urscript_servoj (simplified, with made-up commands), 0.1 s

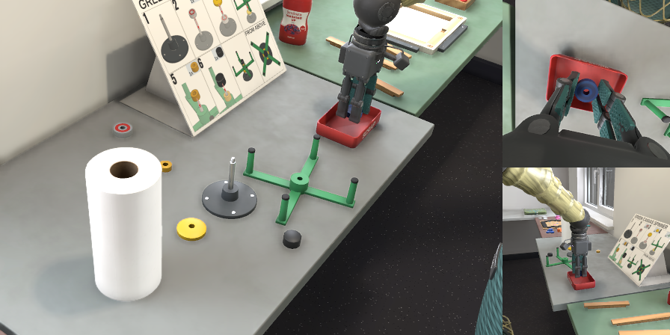R joints 162 53 12 130 -67 -62 53, 532 -359 56, 0 1 -100, 15 99 0, 35. Torso joints 402. Camera 299 802 779, 28 -74 -62, -90 -42 9
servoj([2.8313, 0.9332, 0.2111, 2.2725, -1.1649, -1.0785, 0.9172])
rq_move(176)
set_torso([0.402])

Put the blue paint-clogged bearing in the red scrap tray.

servoj([2.7989, 0.9360, 0.2019, 2.2793, -1.2006, -1.0471, 0.9337])
rq_move(207)
